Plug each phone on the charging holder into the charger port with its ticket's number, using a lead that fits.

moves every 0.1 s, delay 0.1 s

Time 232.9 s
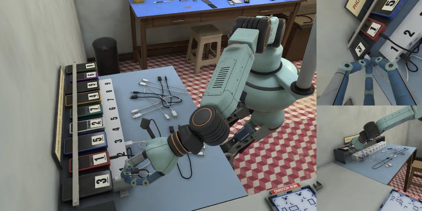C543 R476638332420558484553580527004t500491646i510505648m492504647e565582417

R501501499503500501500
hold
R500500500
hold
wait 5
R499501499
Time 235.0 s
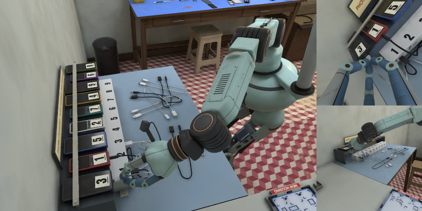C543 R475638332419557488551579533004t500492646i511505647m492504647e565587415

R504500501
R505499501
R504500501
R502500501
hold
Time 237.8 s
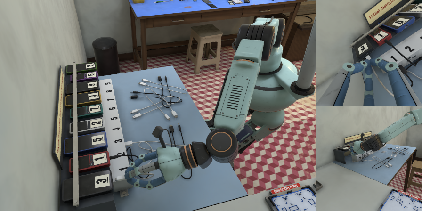C543 R477639333408536488525582552000t500496645i508504646m491503645e568585414

R497501499491497504500
R498500500493498503500
hold
hold
hold
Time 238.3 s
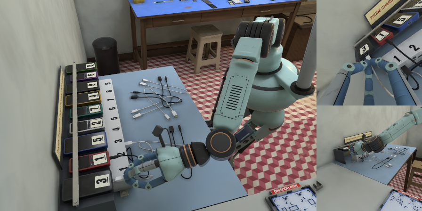C543 R477639332407532482521587545000t500496645i508504646m491503645e567583415

R499500500504500501500
R499500500508500502500
R500500499509500503500
R501500499508500503500
R500500500505500501500
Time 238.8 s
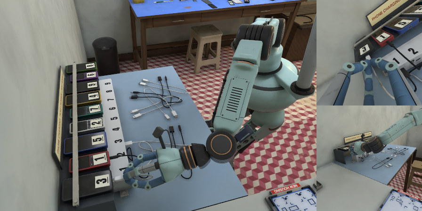C543 R477639332406531485519583553000t500496645i508504646m491503645e568585414

hold
hold
hold
hold
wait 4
R499500499
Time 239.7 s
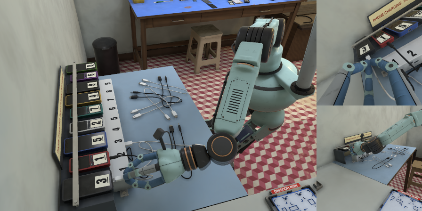C543 R477639332406530487518581556000t500496645i508504646m491503645e568586414

R498500499
R497500500
hold
hold
hold
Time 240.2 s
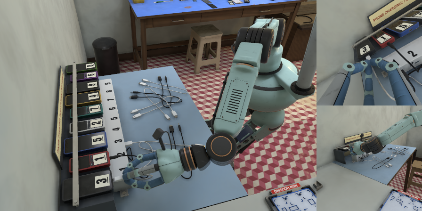C543 R476639332406530487518581556000t500496645i508504646m491503645e568587414

hold
hold
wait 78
R498501499
R497500499
R496500499
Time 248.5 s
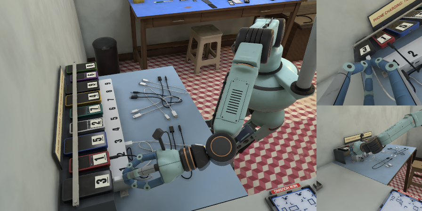C543 R476639332406530487518581556000t500497645i508505646m491504646e568587414

R495501499t500495501
Rt500492502
R495501500t500490502
Rt500492502
Rt500498501i490497495m512498494
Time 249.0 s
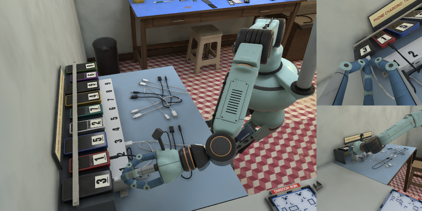C543 R476638332406530487518581556004t500488647i508503645m491502645e568588414

Rt500505500
R495503500
R494504500
R493504500
R492502499t500507496
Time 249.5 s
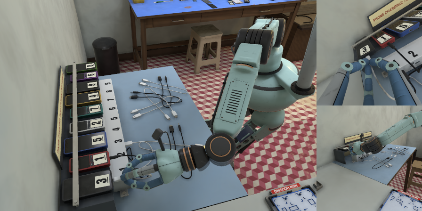C543 R476639332406530487518581556003t500491647i508504645m491502645e568588414

Rt500509495
Rt500511493
Rt500510494i490495495
Rt500506496m512496494
Rt500503499m511495494
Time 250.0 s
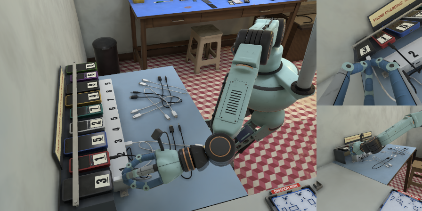C543 R475639332406530487518581556000t500497643i508506645m491505645e567588414

hold
hold
R491502499
R490502499
R490502499
hold
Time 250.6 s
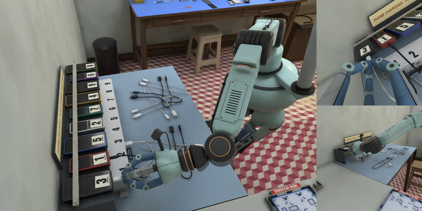C543 R475639332406530487518581556000t500498644i508506645m491505645e567589414

hold
R489502498
R487502498
hold
hold
hold
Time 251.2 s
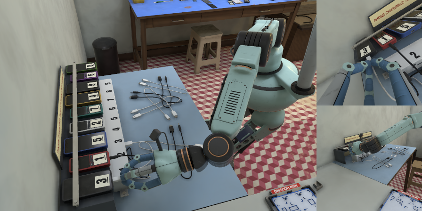C543 R474639331406530487518581556000t500497644i508506645m491505645e567590413

R492502499
R494502500
R496502500
R498502500
R500501501t500494503
R501501501t500491505
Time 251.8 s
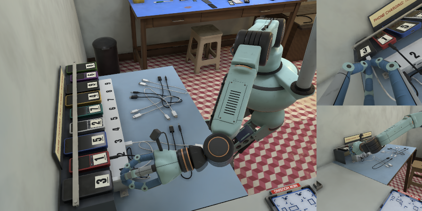C543 R474639331406530487518581556000t500497644i508505645m491504645e567589413

Rt500489505
Rt500488505i490497495m511497494
Rt500493502
Rt500504498m511498494
Rt500500497i506505501m495506501
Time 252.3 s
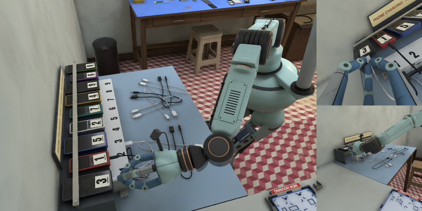C543 R475639332406530487518581556007t500484649i508504645m491503645e567588414

Rt500494497i512508501m489510501
Rt500491499i514509501m487511502
Rt500494500i508505501m492506501
Ri502501500m498501500
Ri498499500m501498500
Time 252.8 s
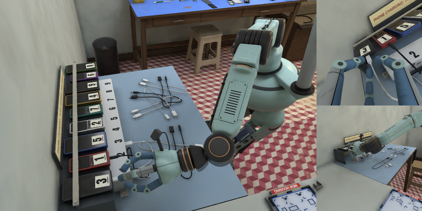C543 R475639332406530487518581556028t500479647i519511646m481511646e567588414

hold
R501500500m501499500
hold
R502499500
R503497501
R505494501
R507489502
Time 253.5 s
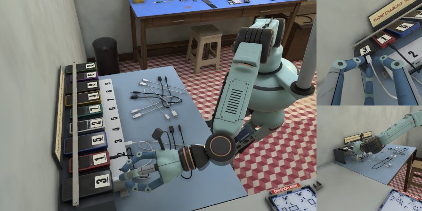C543 R476638332406530487518581556027t500479647i518511646m481511647e568587414

R511482503
R514477504
R516473505
R517471505
R516473504
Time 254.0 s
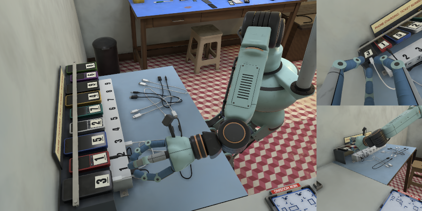C543 R483627334406530486518581556027t500479647i518511646m481511647e571576417

R513477504
R507487502
hold
hold
hold
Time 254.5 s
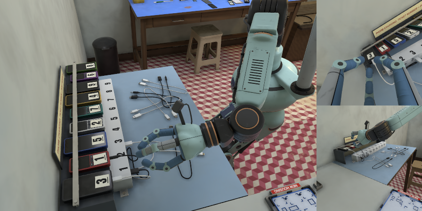C543 R487619335406530486518581556027t500479647i518511646m481511647e574568420

R504500505505491501500t500494500i506503500m495503500
R509501511510481502500t500485500i513507500m487507500
R513502517513474501500i512507500m488507500
R516505519514469499500
R518508521515467497500
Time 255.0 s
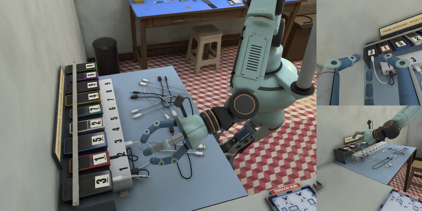C543 R492620340412532464497571570052t500465647i529517646m471517647e573556428

R519510522515467496500
R520511522517469495500
R521512522520470495500
R520513521522471496500
R519515521524472497500
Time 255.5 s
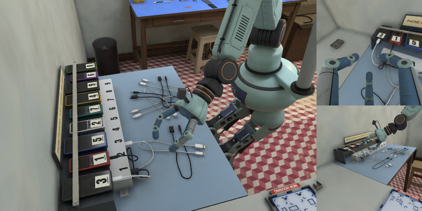C543 R504626351445553436457548577056t500464647i531518646m469518647e572540449

R518516520523473497500
R518515517520473497500
R518518516520472497500
R519520516521472497500
R518523516524474497500
